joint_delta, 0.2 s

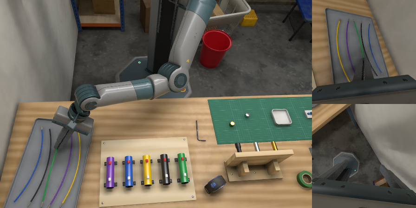R joints -27 126 27 140 109 -63 62, 391 -323 290, 0 0 -100, 0 -100 0, 128. L joints 44 13 -35 75 -153 69 63, 827 114 40, 56 -20 -80, 39 -79 48, 4. Torso joints 754. Camera 932 561 942, -46 -25 -85, -59 81 8

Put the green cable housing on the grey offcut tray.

L496499499492499488497496
